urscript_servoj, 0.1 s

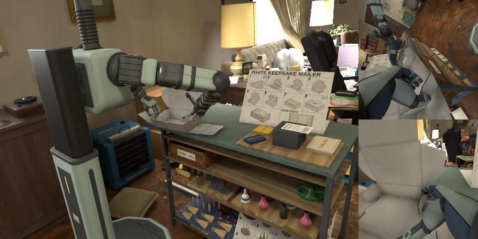R joints 73 46 72 96 5 7 -33, 523 -59 795, -10 78 -61, 99 3 -12, 81, tips 13 -23 96, 18 102 97, 4 104 97, -11 103 95. L joints 110 44 30 116 3 3 -115, 438 150 790, 24 4 -97, -17 98 0, 31, tips 13 -17 104, 18 -60 105, 3 -60 105, -10 -60 102. Torso joints 700. Base. Camera -503 -949 1283, 68 65 -35, 66 -74 -9
servoj([1.2669, 0.7976, 1.2611, 1.6811, 0.0848, 0.1149, -0.5785]) # right
rq_move(0) # right
set_thumb([0.013, -0.023, 0.096]) # right
set_index([0.018, 0.102, 0.097]) # right
set_middle([0.004, 0.104, 0.097]) # right
set_ring([-0.011, 0.103, 0.095]) # right
servoj([1.9221, 0.7625, 0.5226, 2.0167, 0.0603, 0.0569, -2.0133]) # left
rq_move(157) # left
set_thumb([0.013, -0.017, 0.104]) # left
set_index([0.018, -0.060, 0.105]) # left
set_middle([0.003, -0.060, 0.105]) # left
set_ring([-0.010, -0.060, 0.102]) # left
set_torso([0.700])
set_base([0.000, 0.000, 0.0000])

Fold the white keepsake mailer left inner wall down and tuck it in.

servoj([1.2653, 0.7851, 1.2566, 1.6584, 0.1205, 0.0951, -0.5473]) # right
set_thumb([0.012, -0.023, 0.096]) # right
set_index([0.002, 0.095, 0.097]) # right
set_middle([0.007, 0.103, 0.097]) # right
set_ring([-0.011, 0.103, 0.094]) # right
servoj([1.9089, 0.7456, 0.5309, 2.0090, 0.0544, 0.0663, -2.0048]) # left
rq_move(182) # left
set_thumb([0.013, -0.021, 0.104]) # left
set_index([0.018, -0.055, 0.105]) # left
set_middle([0.003, -0.055, 0.105]) # left
set_ring([-0.010, -0.054, 0.102]) # left
set_base([0.000, 0.000, 0.0002])
